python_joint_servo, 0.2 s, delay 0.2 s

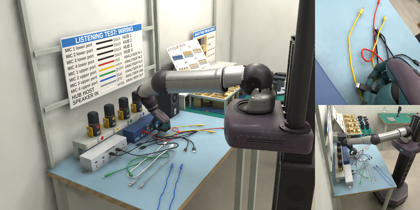R joints 8 96 -65 50 56 81 125, 512 -337 10, 19 2 -98, -98 -6 -19, 0, tips 17 35 105, 20 56 108, 6 44 68, -10 40 60, -21 40 55. Torso joints 775. Base. Camera 93 1106 729, 27 -90 -35, -96 -27 -4
arm.servo_j([0.140, 1.677, -1.135, 0.874, 0.977, 1.422, 2.190])
arm.gripper.move(0.000)
arm.move_thumb(0.017, 0.035, 0.105)
arm.move_index(0.020, 0.056, 0.108)
arm.move_middle(0.006, 0.044, 0.068)
arm.move_ring(-0.010, 0.040, 0.060)
arm.move_little(-0.021, 0.040, 0.055)
torso.move(0.775)
base.move(0.000, 0.000, 0.000)

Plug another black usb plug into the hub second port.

arm.servo_j([0.120, 1.623, -1.144, 0.923, 0.955, 1.444, 2.164])
arm.move_thumb(0.019, 0.049, 0.097)
arm.move_index(0.021, 0.041, 0.098)
arm.move_middle(0.006, 0.044, 0.064)
arm.move_ring(-0.010, 0.042, 0.058)
arm.move_little(-0.021, 0.041, 0.052)
